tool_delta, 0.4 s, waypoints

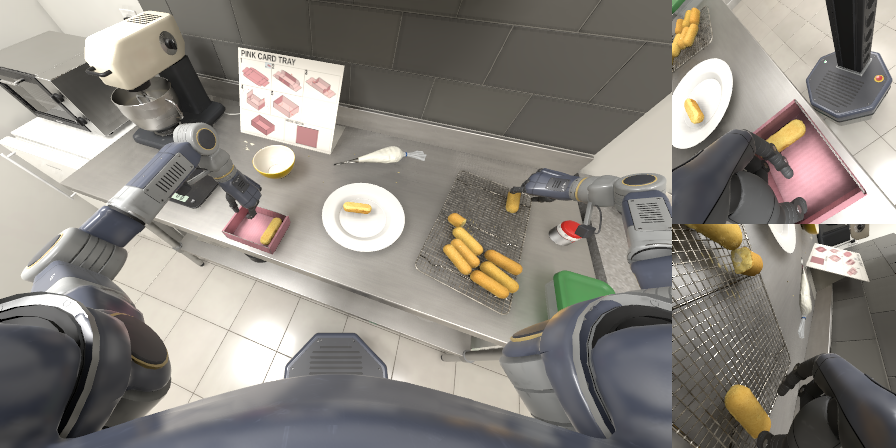R 588 552 454, 28 82 50, -88 0 48, 26, tips 21 17 125, 21 76 126, 5 40 63, -10 38 59, -21 38 54. L -275 558 392, -32 94 13, -88 -34 34, 12, tips 21 -27 125, 21 -66 126, 6 -40 64, -10 -38 59, -21 -38 54. Base. Head 0 58. Camera 640, 0 85 53, 100 0 0

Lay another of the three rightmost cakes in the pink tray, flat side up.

R500500500500500500499m500500500r500500500l501500500 L500500501500500500513t500509500i500492500m500500500r500500500l500500500 B500500500
